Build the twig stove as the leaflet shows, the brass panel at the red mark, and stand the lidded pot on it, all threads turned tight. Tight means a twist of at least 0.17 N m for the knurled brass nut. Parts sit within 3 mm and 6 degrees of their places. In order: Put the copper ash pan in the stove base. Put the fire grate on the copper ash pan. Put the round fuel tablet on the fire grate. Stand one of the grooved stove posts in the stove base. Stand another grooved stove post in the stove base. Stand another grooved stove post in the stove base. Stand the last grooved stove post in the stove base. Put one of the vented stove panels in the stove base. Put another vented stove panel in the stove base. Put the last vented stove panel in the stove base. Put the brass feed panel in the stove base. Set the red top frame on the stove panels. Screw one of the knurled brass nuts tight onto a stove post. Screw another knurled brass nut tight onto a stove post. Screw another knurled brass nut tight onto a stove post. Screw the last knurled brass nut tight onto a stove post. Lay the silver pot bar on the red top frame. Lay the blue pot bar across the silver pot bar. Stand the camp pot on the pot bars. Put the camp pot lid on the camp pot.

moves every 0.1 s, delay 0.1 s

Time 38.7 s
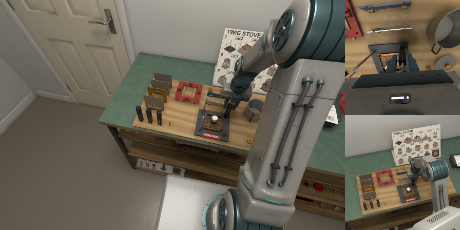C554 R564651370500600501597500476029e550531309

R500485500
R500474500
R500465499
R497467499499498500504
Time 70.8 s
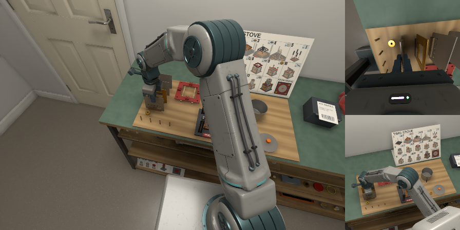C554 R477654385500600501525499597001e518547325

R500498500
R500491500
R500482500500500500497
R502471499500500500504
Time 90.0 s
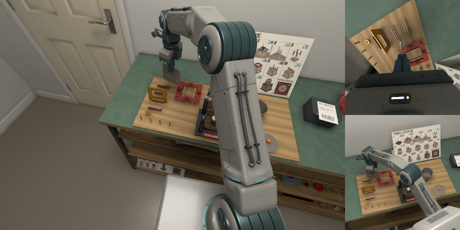C554 R501629406500600501566499575001e527545325

R534478458499531500500
R533478458499531500500
R532478458499531500500
R533478458499531500500
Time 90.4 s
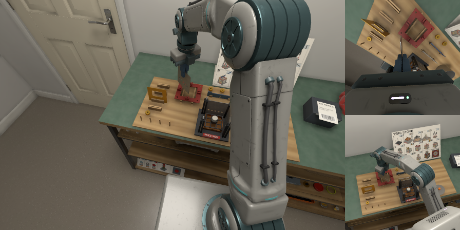C554 R515620388500600501592500538001e533530308

R533479459500531500500
R533480459500531500500
R530486461499529500500
R527494465499525500500
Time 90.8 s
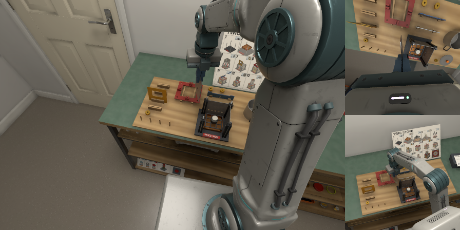C554 R528613371500600501600500495001e537521290

R520508475499518500500
R512519485499511500500
R506522494499505499500
R502517499
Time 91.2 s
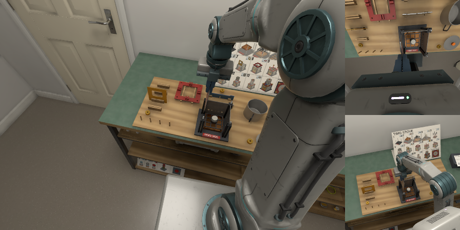C554 R534619363500600500597500476001e538520285

R500508500
hold
hold
hold
R500504500
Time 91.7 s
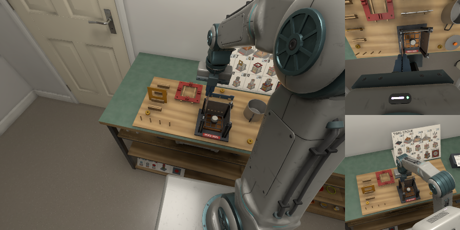C554 R534621363501600500597500476001e538520286

R500508500
R500510500
R500510500
R500509500
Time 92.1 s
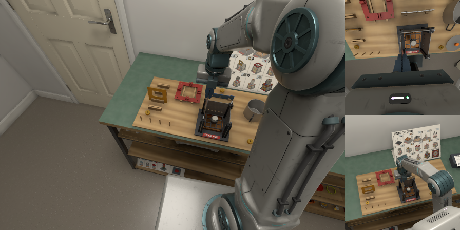C554 R534625363501600500597500476001e538521288

R500509500
R500511500
R500516500
R500524500
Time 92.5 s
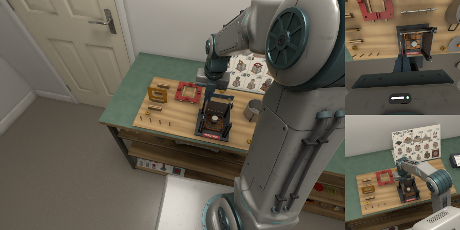C554 R534630363500600500597500476001e537522291

R500531500
R500534500
R500533500
R500528499
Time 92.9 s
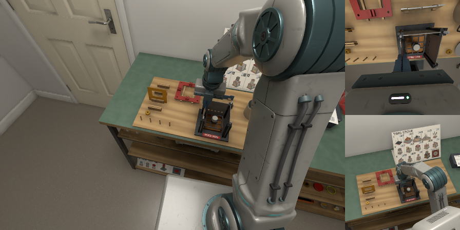C554 R534644364500600500597500476001e536525299

R500522499
R500515500
R500510500
R501505500
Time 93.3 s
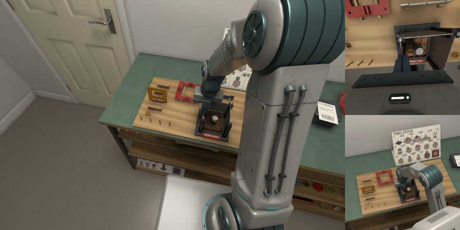C554 R534651364500600500597500476001e536528304

hold
hold
R500501500
R500501500500500500512
hold
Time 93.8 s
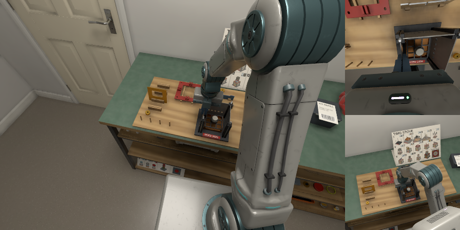C554 R534651364500600500597500476001e536528305

hold
hold
R500498500
R500489500
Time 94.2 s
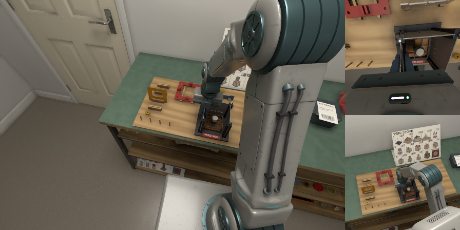C554 R534652364500600500597500476013e536528304

R500480500500500500506
R499474500
R496475502500497500500
R485483510500488500500
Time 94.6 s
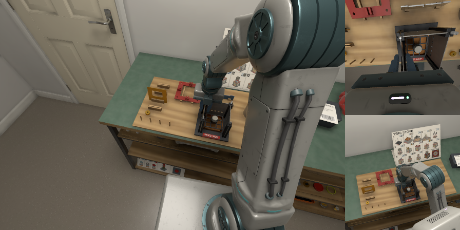C554 R534643364500600500597500477019e537525298

R473493517500478500500
R462500525500468500500
R455500529500462500500
R451500531500460500500
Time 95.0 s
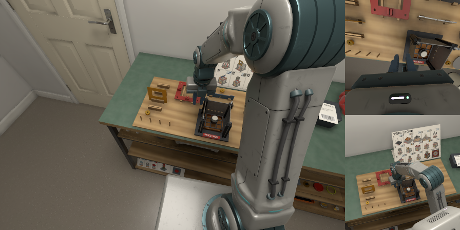C554 R522640372500600501599500512019e533528305

R450500531500460500500e484518527
R451501531500459500500
R451500530500459500500
R453500530501461501500
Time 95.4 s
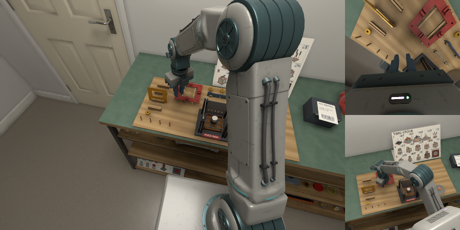C554 R501640385501600500575500566019e527537317

R455500529501463501500
R461502524501468500500
R469504519500475500500
R482508511500485500500
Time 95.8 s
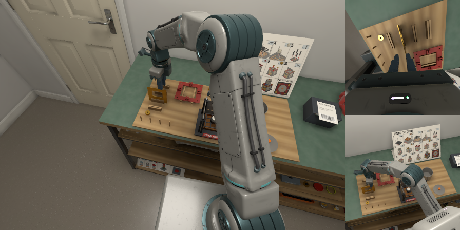C554 R484641396500600500534499594019e522548327

R492511505501493501500
R498508501
hold
hold
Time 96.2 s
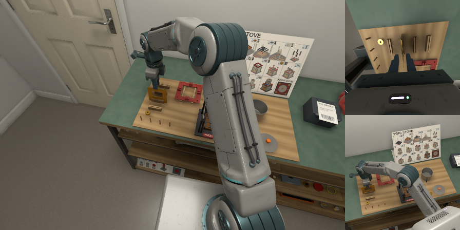C554 R480644398500600501524499597019e521550329

hold
R501506500
R500514500
R500520500
R500520500
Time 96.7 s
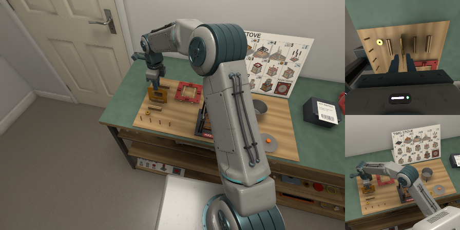C554 R480648398500600501525499597019e520552330

R501515500
R500510500
R500506500
R500504500
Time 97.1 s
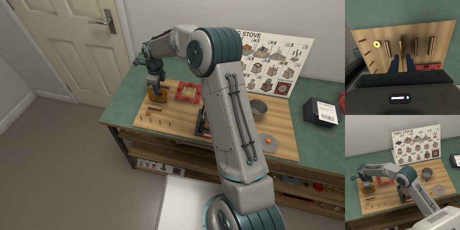C554 R480654398500600501525499597019e520554331

hold
hold
R500500500500500499493
hold
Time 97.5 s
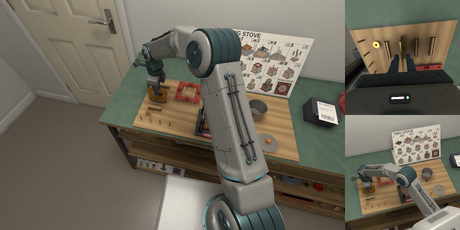C554 R480654398500600501525499597019e520554332

R500500500500500500495
hold
R501500499500500500497
R500500499
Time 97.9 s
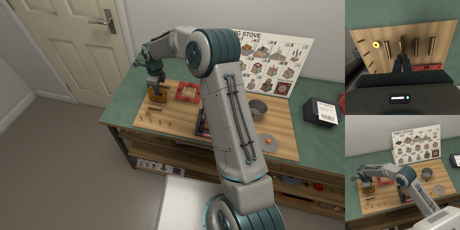C554 R480654398500600501525499597001e520554332

R500498500
R500491500
R500481500
R502469499500500500504
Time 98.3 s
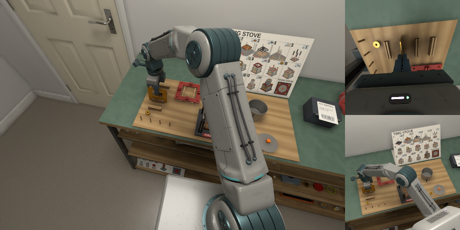C554 R480652398500600501525499597001e520553330

R506463496
R517465487
R528471477
R536475471
